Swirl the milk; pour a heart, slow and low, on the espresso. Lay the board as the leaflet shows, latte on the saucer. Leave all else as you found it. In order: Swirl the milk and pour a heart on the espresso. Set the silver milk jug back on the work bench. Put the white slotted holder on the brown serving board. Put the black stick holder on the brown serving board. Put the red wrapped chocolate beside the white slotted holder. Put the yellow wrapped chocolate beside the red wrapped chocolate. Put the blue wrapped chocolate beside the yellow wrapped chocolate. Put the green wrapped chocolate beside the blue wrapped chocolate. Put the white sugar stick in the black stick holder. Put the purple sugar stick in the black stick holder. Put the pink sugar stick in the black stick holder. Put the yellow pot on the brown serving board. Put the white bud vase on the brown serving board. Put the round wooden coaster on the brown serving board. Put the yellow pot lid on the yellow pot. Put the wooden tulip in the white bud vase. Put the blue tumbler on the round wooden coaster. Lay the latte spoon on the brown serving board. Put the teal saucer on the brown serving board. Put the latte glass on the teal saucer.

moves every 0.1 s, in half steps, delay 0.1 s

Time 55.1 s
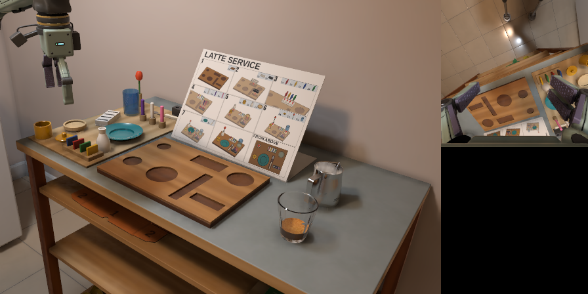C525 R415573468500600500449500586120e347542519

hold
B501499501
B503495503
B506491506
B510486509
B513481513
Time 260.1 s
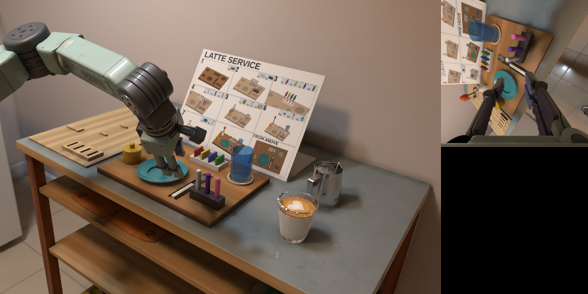C525 R483599444514585550477552418044e404551469

R610504423435500518540
R599512431449500512540
R577516448467500507533
R549516468
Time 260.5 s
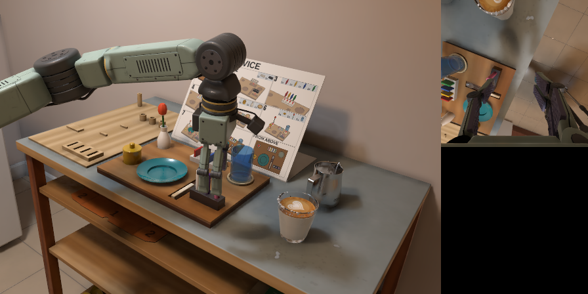C525 R505598429501600506474506404079e423560457

R522510486499500498500
R509504495
hold
R501502502500500500500
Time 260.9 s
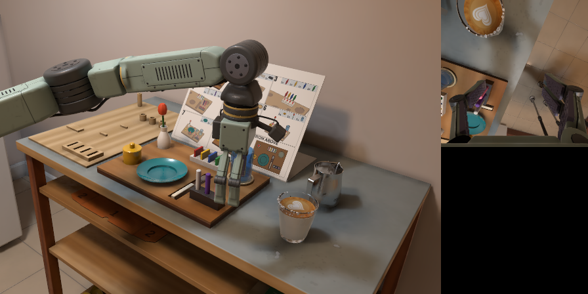C525 R512600424500600500473500404103e428562451

hold
hold
B501499500
B506495500
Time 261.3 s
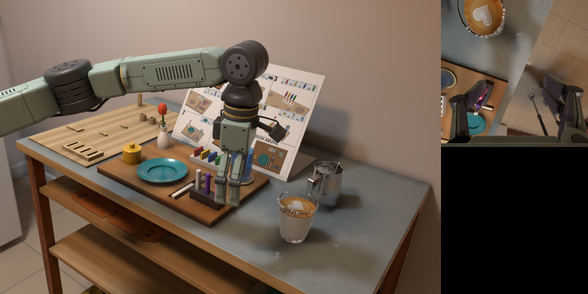C525 R512600424500600500473500404103e429562451

B514487500
B524477501
B532469501
B537464501
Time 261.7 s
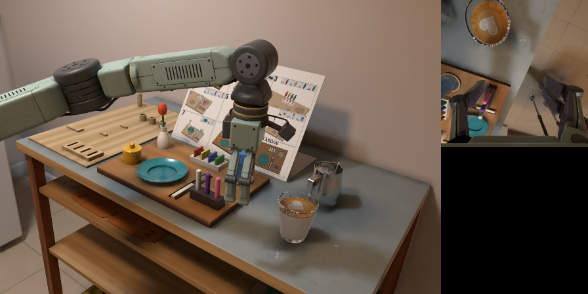C525 R518600426500600500473500404103e435562452

B536465500
R497498499 B534467500
B528473501
B520481501
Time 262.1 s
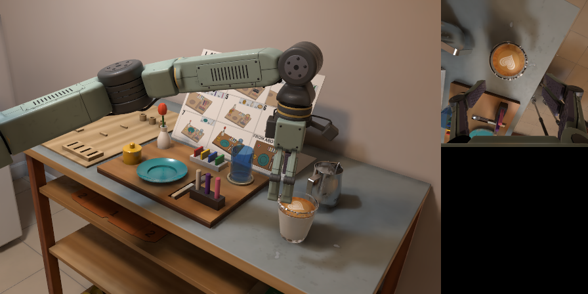C525 R539600430500600500474500404103e456562456

B509491500
hold
hold
hold
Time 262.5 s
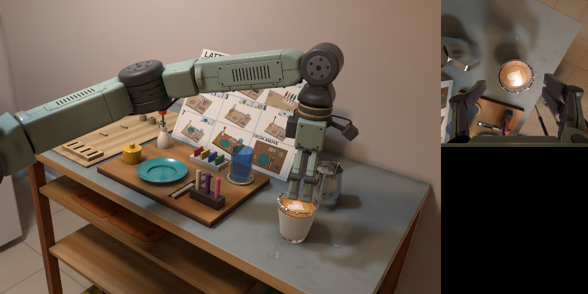C525 R546600431500600500474500404103e463562457

hold
hold
hold
R502500499
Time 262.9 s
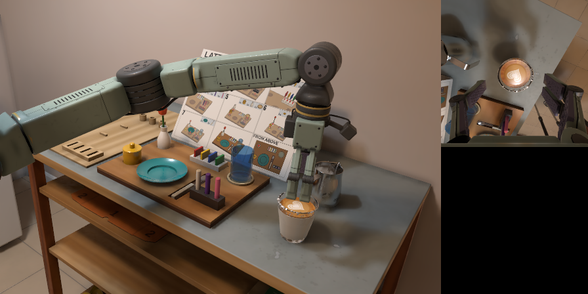C525 R546600431500600500474500404103e463562457

hold
R503508496
R501518497
R502516499
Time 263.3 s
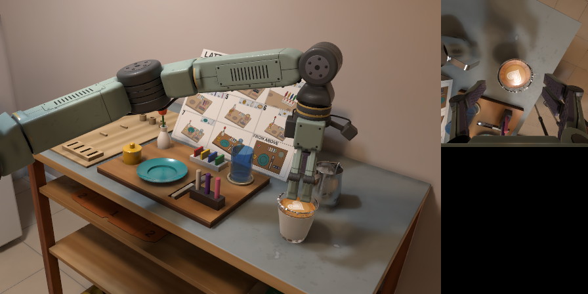C525 R546601431500600500474500404103e463563457

hold
hold
hold
hold
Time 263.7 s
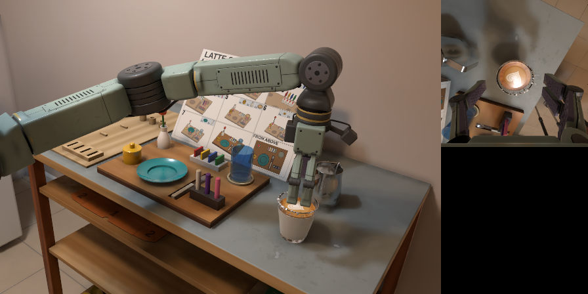C525 R546603431500600500474500404103e463563457

hold
R497500499
hold
hold
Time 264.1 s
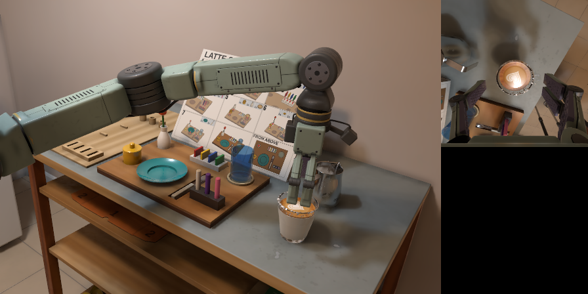C525 R546603430500600500474500404103e463563458

hold
R500512500
R499524498
R500542500
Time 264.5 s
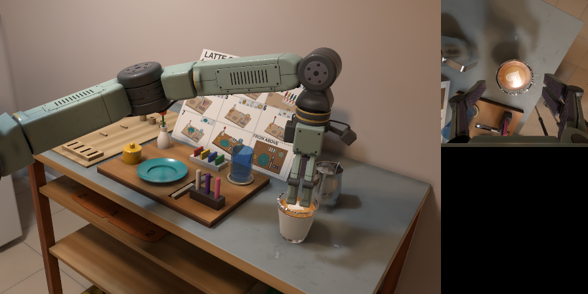C525 R546603430500600500474500404103e463564458

R500552500
R500548500
R500532500
R500516500
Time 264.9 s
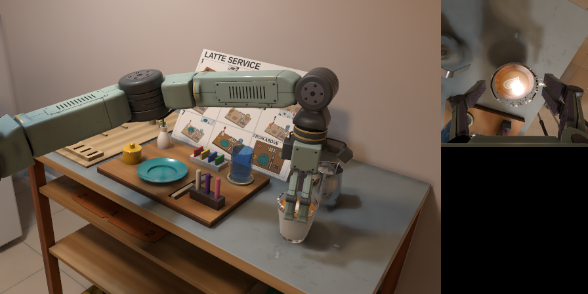C525 R546613430500600500474500404103e462568460

R500506500
hold
hold
R500500500500500500472
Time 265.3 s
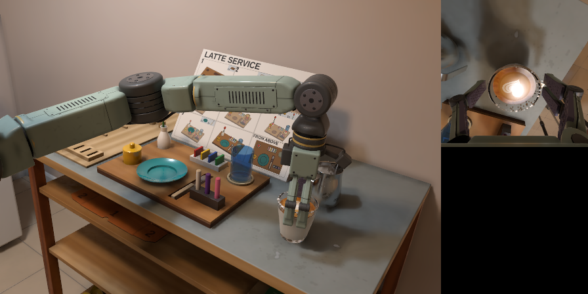C525 R546615430500600500474500404103e462570460

hold
hold
hold
hold
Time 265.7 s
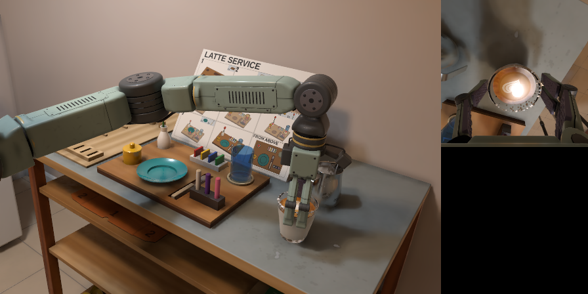C525 R546615430500600500474500404091e462570460

hold
hold
R500500500500500500492
hold
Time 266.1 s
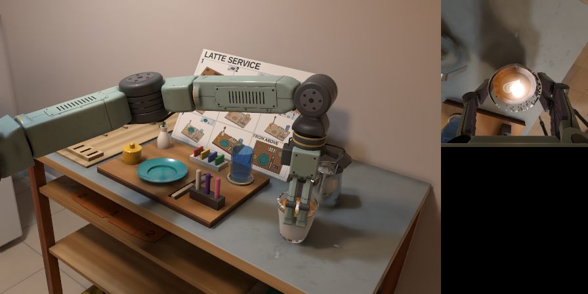C525 R546615430500600500474500404082e462570460

R500494500
R500486500
R498474501
R495462503
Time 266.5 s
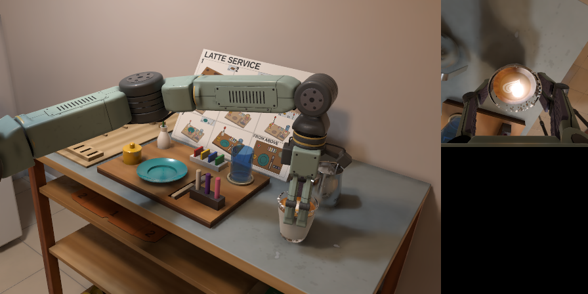C525 R546614430500600500474500404082e462569460

R485448510
R473438517
R458436528
R447442536e450454537
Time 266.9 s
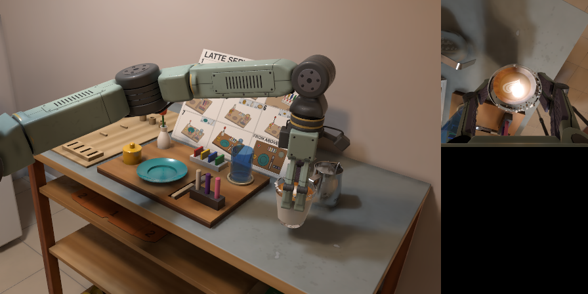C525 R543605432500600500474500404082e460564462

R439450543e442456544
R434456546e438468545
R432464547
R429470549
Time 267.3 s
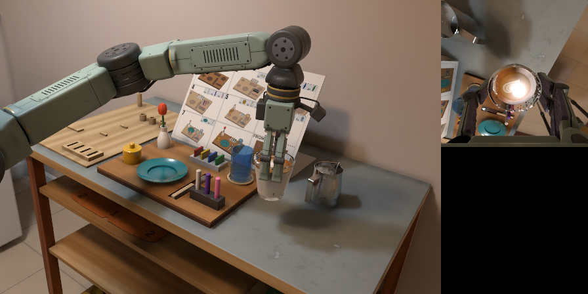C525 R531594441501600500474500404082e449557470

R427474550
R425478551
R427484550
R425488551
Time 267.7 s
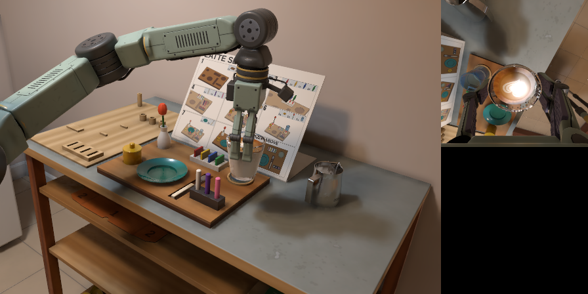C525 R516589451500600500474500404082e434554480

R424492553
R424494553
R425498551e416486521
R427502550e411484517
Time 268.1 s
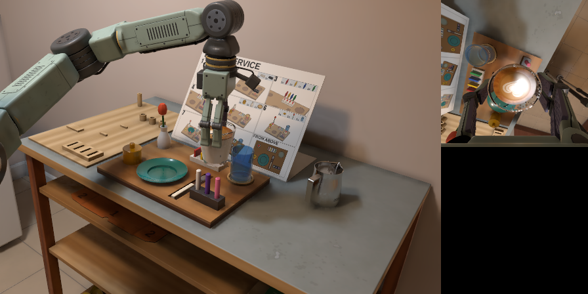C525 R500588462500600500474500404082e418555487

R425508551e413498516
R425514551
R429522549
R430528548e420512508
